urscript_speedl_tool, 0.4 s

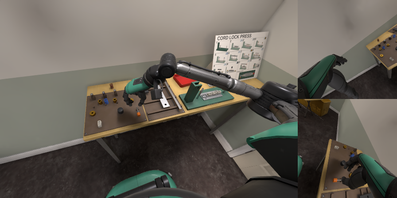R -41 377 287, 0 100 0, -99 0 16, 24, tips 15 27 124, 24 67 125, 6 66 125, -10 40 66, -21 39 59. L -421 110 83, 0 100 0, 31 0 -95, 96, tips 15 12 123, 21 -106 124, 4 -106 125, -13 -107 122, -28 -104 102. Base. Head -18 42. Camera 481, 4 77 64, 100 -5 0

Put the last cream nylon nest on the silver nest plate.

speedl(in_tool([0.104, 0.215, 0.053, -0.01, 0.01, -0.61]), a=5) # right
rq_move(190) # right
set_thumb([0.000, 0.000, 0.000]) # right
set_index([0.000, 0.000, 0.000]) # right
set_middle([0.000, 0.000, 0.000]) # right
set_ring([0.000, 0.000, 0.000]) # right
set_little([0.000, 0.000, 0.000]) # right
speedl(in_tool([0.000, 0.000, 0.000, 0.00, 0.00, 0.00]), a=5) # left
rq_move(0) # left
set_thumb([0.000, 0.000, 0.000]) # left
set_index([0.000, 0.000, 0.000]) # left
set_middle([0.000, 0.000, 0.000]) # left
set_ring([0.000, 0.000, 0.000]) # left
set_little([0.000, 0.000, 0.000]) # left
set_base([0.000, 0.000, 0.000])
set_head([0.00, 0.00])
